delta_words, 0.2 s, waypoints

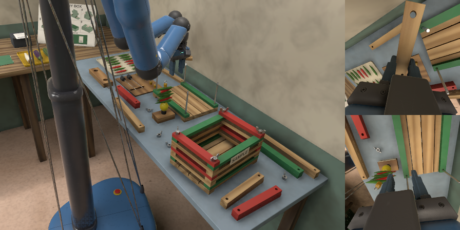R 59 615 1323, -3 100 5, 82 -1 57, 42. L 46 651 1613, 2 98 18, -5 18 -98, 30. Base. Camera 843, 4 55 84, 100 -7 0

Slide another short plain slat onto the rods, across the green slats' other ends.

R right 80 near 150 tipnear 1 L left 4 near 90 ccw 37 close 29 B500500500
